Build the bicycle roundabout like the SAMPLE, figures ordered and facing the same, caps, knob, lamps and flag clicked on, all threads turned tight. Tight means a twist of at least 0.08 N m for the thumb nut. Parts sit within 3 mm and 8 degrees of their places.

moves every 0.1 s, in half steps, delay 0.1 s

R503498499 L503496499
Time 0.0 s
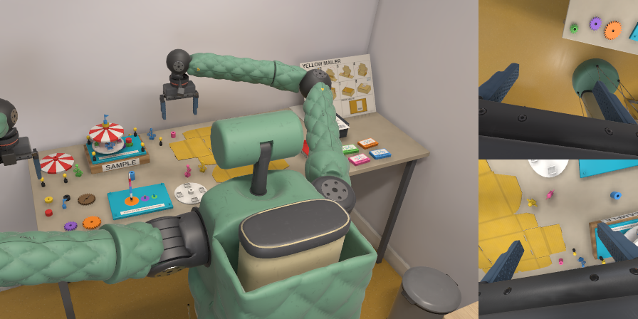C535 R457722631500600500408500460110e582683633 L353714513500600500592500540110e361660386

B500500506
B500500521
B500500538
B500500549
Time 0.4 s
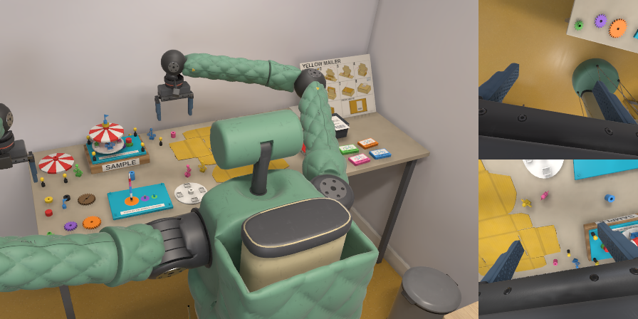C535 R450722628500600500410500456110e578683635 L351714506500600500590500544110e363660382

L502498494 B500500550
R504496500 B500500544
B500500529
hold
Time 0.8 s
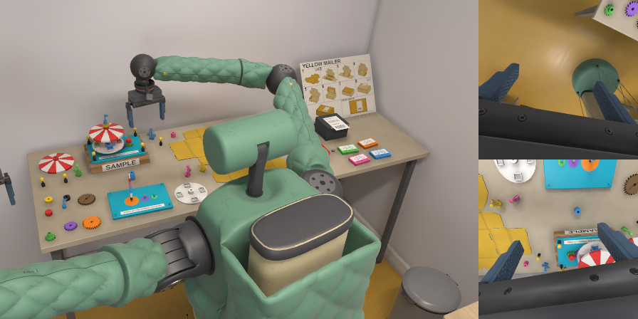C535 R427721615500600500417500445110e552683640 L346715480500600500583499556110e376660359

hold
hold
hold
hold
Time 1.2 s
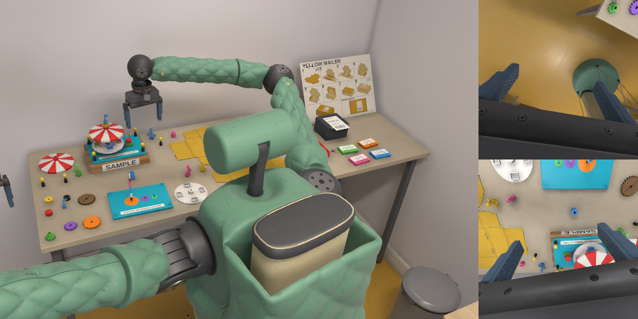C535 R426722614500600500417500444110e549683640 L346714479500600500582500557110e378660356

hold
hold
hold
hold
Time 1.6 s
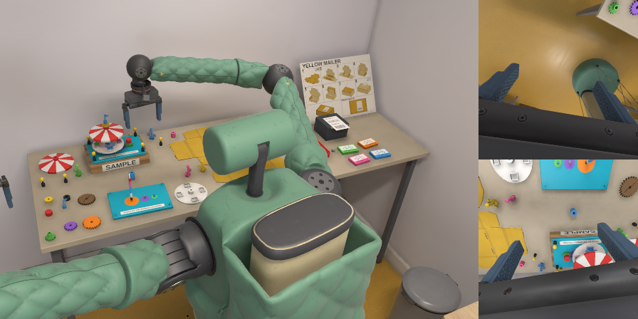C535 R426722614500600500417500444110e549683640 L346714478500600500582500557110e378660355

L501498498
L499502497
L497504497503498499500e483522506
L496506499503496497500e479530505
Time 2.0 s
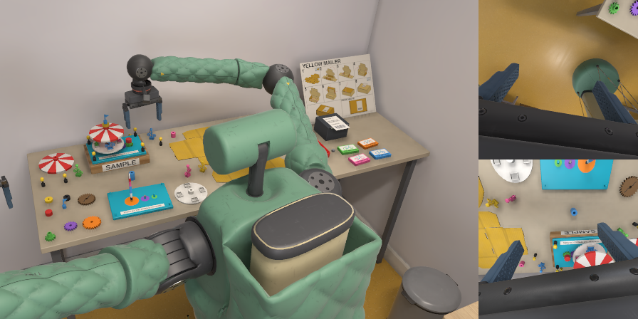C535 R426722614500600500417500444110e549683640 L346715478500600500582500557110e378661356

L492510499503496497500e476536506
L491516501503496497500e476538506
L489520502506496496500e474546505
L486520503506494496500e472552506
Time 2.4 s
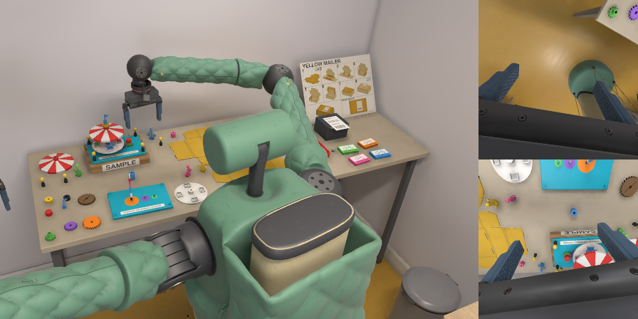C535 R426722614500600500417500444110e549683640 L344718479503600503581496559110e376667355

L487524506504494495500e467558509
L486528510504494495500e463566512
L486532514505494493500e462568516
R503498499 L487536518505496493500e461572519
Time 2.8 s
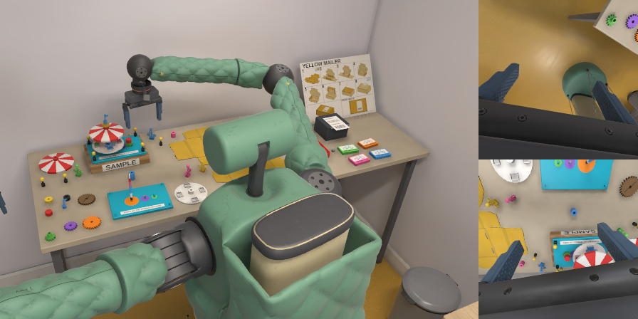C535 R426722614500600500417500444110e549683640 L339725480507599507577490563110e371677355

L487538523507496494500e461574524
L487540529507496494500e459578529
L489540534505496493500e457578535
L493542540503496493500e454582542
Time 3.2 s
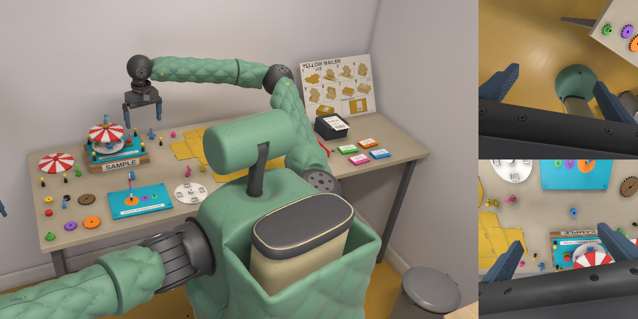C535 R426722614500600500417500444110e549683640 L336734486513598512575483564110e365690358

L495540547503498493500e454578549
L496540554502498494500e455570556
L500540562502500494500e454568564
L505538566502500494500e457566569
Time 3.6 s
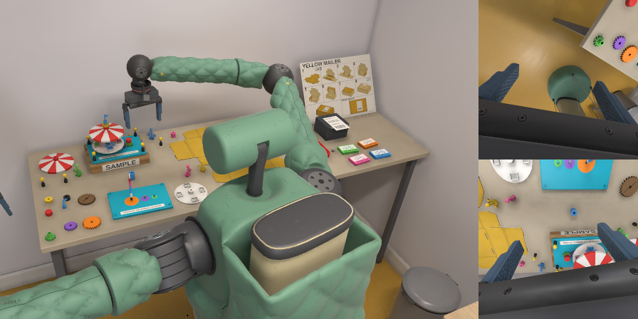C535 R426722614500600500417500444110e549683640 L334744497518597514572477565110e357705366

Re487506499 L507534571501500496500e457560574
L512532575501502498500e458552578
L513526580500504500500e458544587
L516522581498504499500e461538592
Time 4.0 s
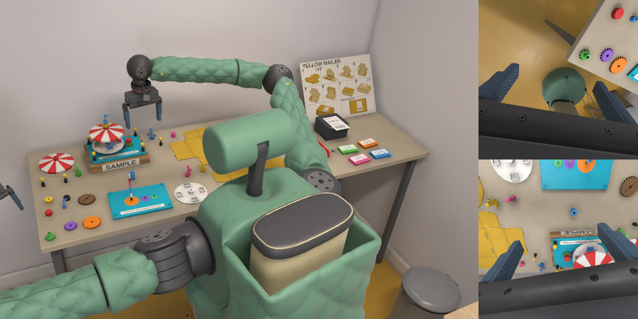C535 R426722614500600500417500444110e549683640 L336752513521597514572475564110e349716380

L519520584497504501500e463532597
L522516583497504501500e467518592
L523510579497504503500e471512594
L524504578496504505500e474510591
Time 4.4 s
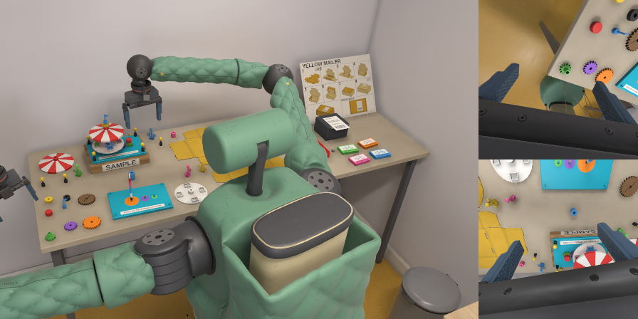C535 R426722614500600500417500444110e549683640 L339757529522597512574476563110e341721398

L527502576497506507500e477502594
L525500574497506507500e480494591
L525496569495504507500e484492588
L526494568496504509500e487490585
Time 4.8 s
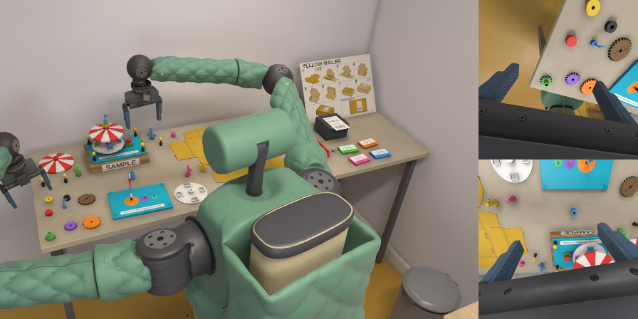C535 R426722614500600500417500444110e549683640 L344758548517598507578482560110e337721416

L525492563496504509500e490484584
L523490558496504509500e492482576
Re489508500 L521490551496502509500e495480571
L519488546496502509500e497478565
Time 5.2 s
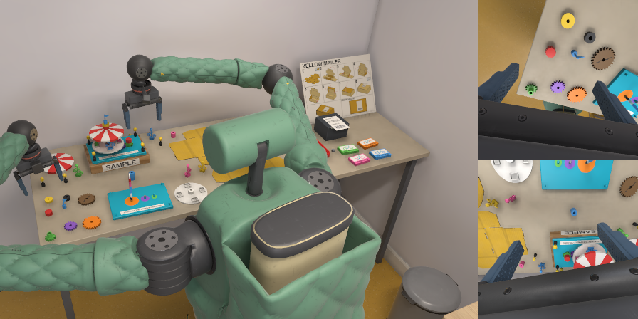C535 R426722614500600500417500444110e549683640 L349757562511599504580489558110e335717432

L516488538496502509500e498480561
L516488536498502510500e501480554
L515488529499502508500e501486548
L512488524498502506500e502490546
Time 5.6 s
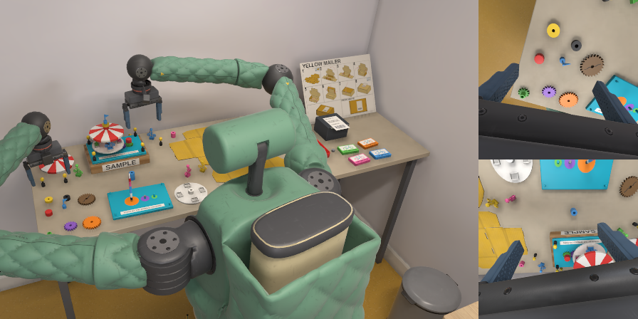C535 R426722614500600500417500444110e549683640 L352755570504600502582496557110e334711443

L510492519498502506500e502490539
L507492515e502492533
L505492508499500504500
L505492504
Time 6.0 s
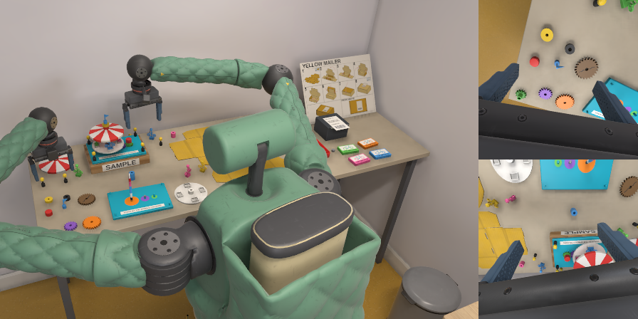C535 R426722614500600500417500444110e549683640 L353754574501600500582499557110e334708449

L504494501
hold
hold
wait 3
L505494498
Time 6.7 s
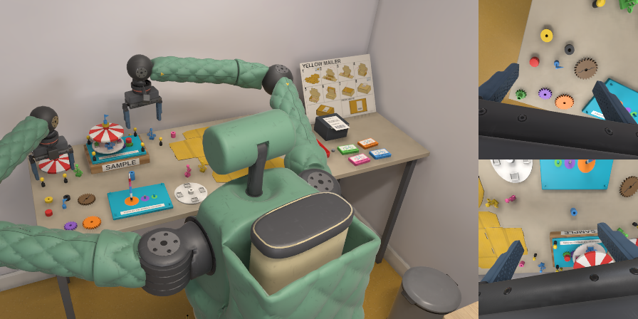C535 R426722614500600500417500444110e549683640 L353754575500600500582500557110e335707450

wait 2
L503496499
hold
R503494499 L503494499
R503484499 L502482501502502501500
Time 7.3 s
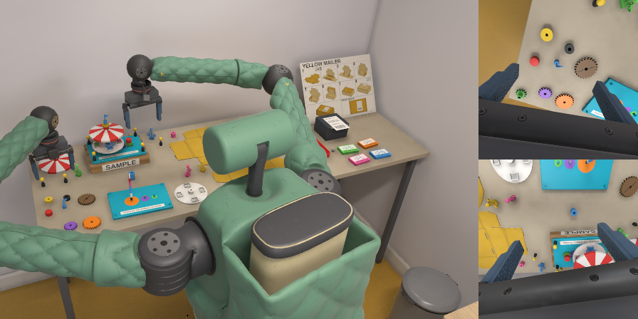C535 R426722614500600500417500444110e549683640 L354754574500600500582500557110e335707450

R502476494500504500500 L500472506504504501500
R494484481498510499500e476492495 L491476529507512505500
R484502464496516499500 L479488554512522509470
R472530444493530497500 L469508576520534510500
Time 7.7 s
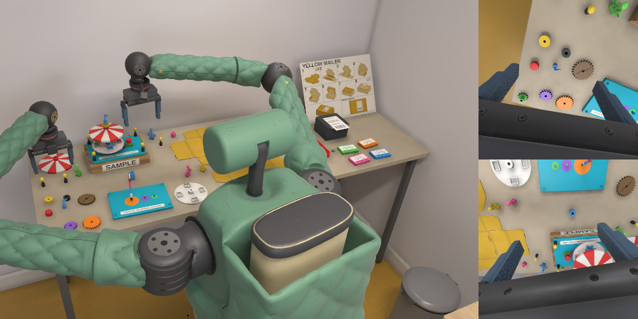C535 R425719612501600499415500447110e547681639 L352750577499600503585500553110e335706451

R463556428489544496496 L463524593530546511460
R460564425487552495500 L463528597534552511460e504528536
R463562424484558496489e449532493 L467526592535554509466
R467556430485560499500e455536496 L470520591536552507500
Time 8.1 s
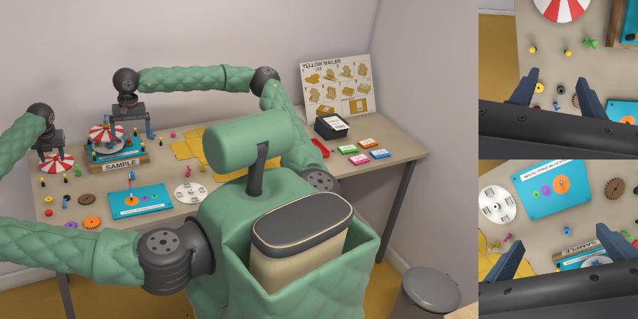C535 R416731597502599490402500479098e537685638 L344755598496597525598499519045e335710458

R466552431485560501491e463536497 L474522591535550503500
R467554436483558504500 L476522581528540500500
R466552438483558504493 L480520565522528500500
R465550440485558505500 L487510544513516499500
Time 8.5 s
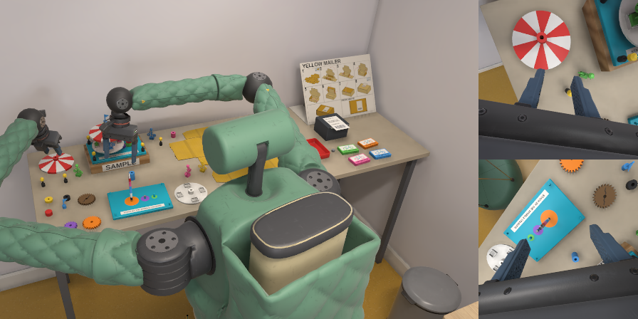C535 R408743582495598479403500524082e531691637 L337761617507589545599500486040e336717464

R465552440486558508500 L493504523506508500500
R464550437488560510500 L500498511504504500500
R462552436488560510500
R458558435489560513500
